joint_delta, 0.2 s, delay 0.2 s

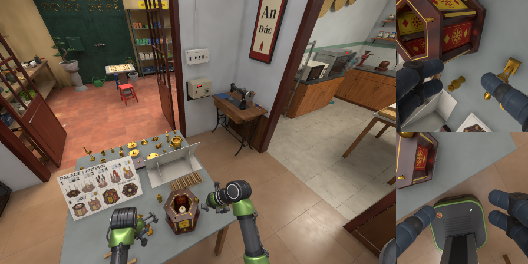R joints -4 -3 121 38 -99 109, 463 -128 1097, 17 -2 -99, -9 -100 0, 53, tips 0 -36 145, 12 35 146, -12 34 146. L joints 1 -10 118 -7 -107 -52, 453 185 1033, 43 -39 -81, -49 65 -57, 38, tips 0 28 145, 12 -27 146, -12 -27 146. Torso joints 822. Base. Head -6 38. Camera 118 -9 1841, 78 -9 -61, -11 -99 0

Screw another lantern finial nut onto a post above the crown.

R500501499499500500501i500500500m500500500 L699417529648478874499t500500500i500499500m500499500 B500500500
